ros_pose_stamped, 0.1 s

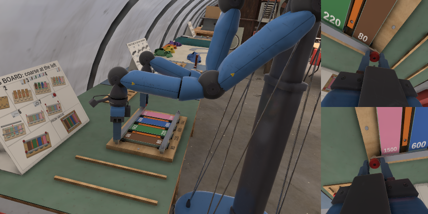R 416 -307 63, 0 0 -100, 49 87 0, 35. L 591 -12 61, 0 0 -100, 17 99 0, 29. Base. Camera 713 822 530, -30 -87 -38, -95 29 9
right_pose: {position: {x: 0.4160, y: -0.3074, z: 0.0631}, orientation: {x: -0.255, y: -0.967, z: 0.001, w: 0.002}}
right_gripper: {position: 0.0352}
left_pose: {position: {x: 0.5908, y: -0.0115, z: 0.0605}, orientation: {x: 0.084, y: 0.996, z: -0.001, w: 0.000}}
left_gripper: {position: 0.0287}
base: {forward: 0.0000, left: 0.0000, turn_left: 0.000}

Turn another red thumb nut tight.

right_pose: {position: {x: 0.4163, y: -0.3075, z: 0.0617}, orientation: {x: -0.253, y: -0.968, z: 0.000, w: 0.002}}
right_gripper: {position: 0.0312}
left_pose: {position: {x: 0.5910, y: -0.0116, z: 0.0622}, orientation: {x: 0.087, y: 0.996, z: -0.001, w: 0.000}}
left_gripper: {position: 0.0437}
